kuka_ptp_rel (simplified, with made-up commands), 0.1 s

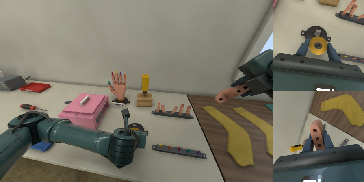R joints 81 74 -39 135 -105 110 113, 394 -337 311, 65 -21 -73, -72 -48 -51, 28. L joints 72 21 -92 129 -154 98 93, 406 7 78, 71 -12 -70, -16 -99 1, 54. Torso joints 266. Base. Camera 119 -1 476, 85 -1 -53, -1 -100 0

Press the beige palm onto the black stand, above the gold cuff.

R: GRIP(0.0)
L: PTP_REL {A1 0.09, A2 0.09, A3 0.11, A4 -0.33, A5 0.13, A6 -0.36, A7 -0.24}
L: GRIP(44.1)
